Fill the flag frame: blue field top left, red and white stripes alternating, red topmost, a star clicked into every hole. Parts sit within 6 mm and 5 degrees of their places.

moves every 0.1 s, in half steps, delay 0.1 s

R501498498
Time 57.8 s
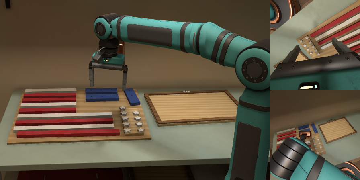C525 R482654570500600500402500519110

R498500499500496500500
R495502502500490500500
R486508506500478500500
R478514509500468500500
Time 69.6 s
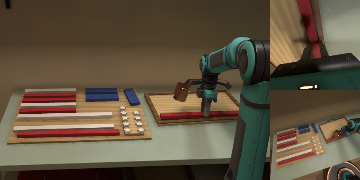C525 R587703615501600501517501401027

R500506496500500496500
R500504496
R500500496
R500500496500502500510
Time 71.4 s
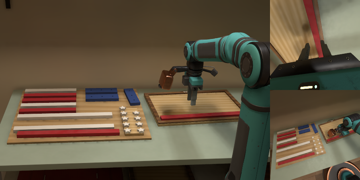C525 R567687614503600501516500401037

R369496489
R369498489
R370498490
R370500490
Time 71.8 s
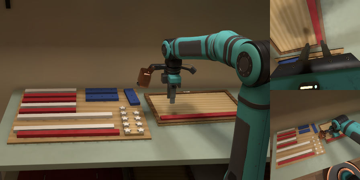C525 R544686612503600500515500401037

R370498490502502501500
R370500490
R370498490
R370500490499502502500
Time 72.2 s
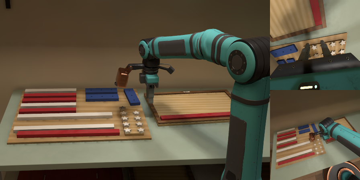C525 R522686611503600501514500401037

R368500491
R369500489
R370498490
R370498490
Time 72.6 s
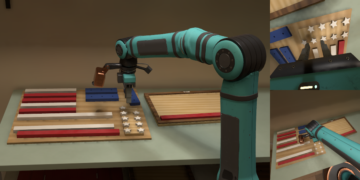C525 R498686609503600500514500401037

R370500490501502503500
R370500490
R370498490
R372500491499502502500
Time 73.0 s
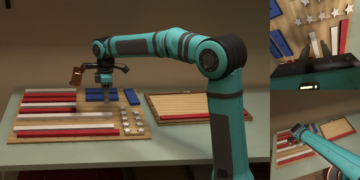C525 R475686608503600501513500401037

R372504491
R375516490
R378528489
R395544491
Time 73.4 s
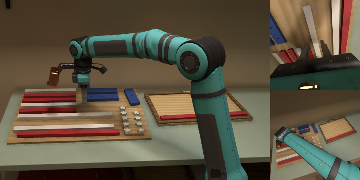C525 R452688607503600500512500401037

R416556493
R448554496
R475546496
R493526496
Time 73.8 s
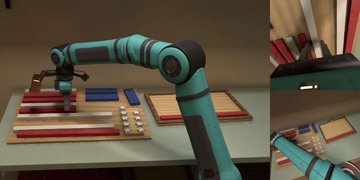C525 R436697606503600500512500401037

hold
R501500498
hold
hold
R501508498
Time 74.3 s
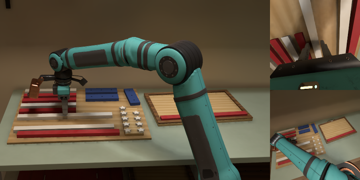C525 R435701606502600500512500401037

R501516498
R501524498
R501522498
R503514499
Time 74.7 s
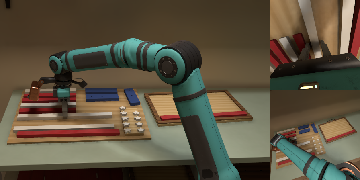C525 R435704606502600500512500401037

R503506499
hold
hold
R501498498500502500485
hold
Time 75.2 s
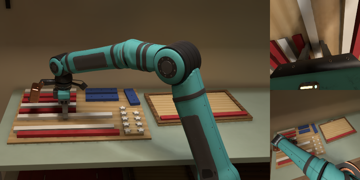C525 R435706606502600500512500401037

hold
hold
hold
R502496496500500500492
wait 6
R505478498
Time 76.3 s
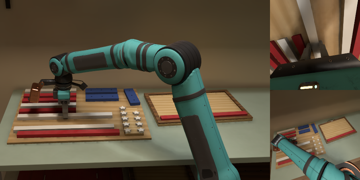C525 R435706606502600500511500401027

R510458498
R529432501
R550418503
R580416510
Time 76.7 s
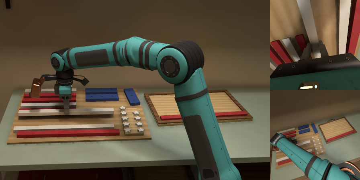C525 R438699606502600500511500401027

R602428511
R618450511496498498500
R627470511492498498500
R629484512490498497500
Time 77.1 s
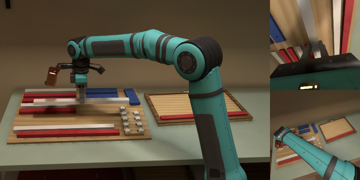C525 R456687608502600499512499401027

R630492513490498497500
R630496513492498498500
R632498513494498499500
R632496513494498499500
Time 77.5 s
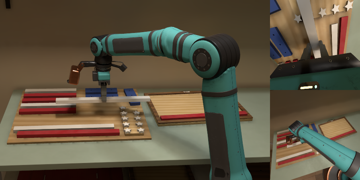C525 R478686611503600493513493401027

R632496513494498499500
R630496513492500498500
R630496513492500498500
R632496513492498498500
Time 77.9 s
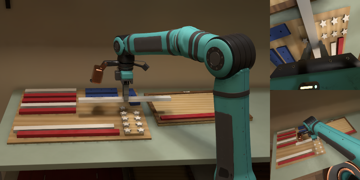C525 R501686613503599489514488402027

R632496513494498499500
R632496513494498499500
R632496513494498499500
R632498513492498498500
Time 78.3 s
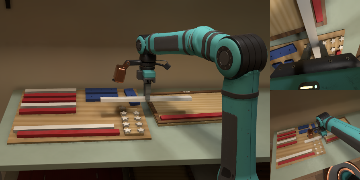C525 R522686615503599485515485402027

R632496513
R632498513493500496500
R632496513493498496500
R632498513490498497500
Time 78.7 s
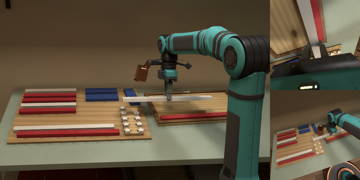C525 R548686618504598480516480403027

R630502513490498497500
R630512514492498498500
R625522514
R610536513
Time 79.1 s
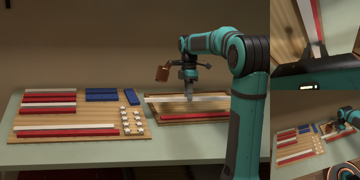C525 R570688621504597475517475405027

R588546509
R555548506
R529542504
R511526501
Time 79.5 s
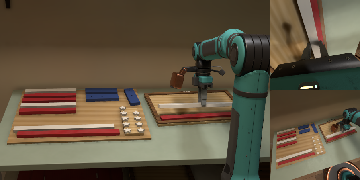C525 R585696622505597475517474405027

hold
R501500498500500500500
hold
hold
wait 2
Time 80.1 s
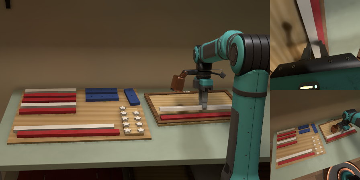C525 R585698622505597475517474405027

R498498499
hold
hold
R500498500
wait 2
R501498498
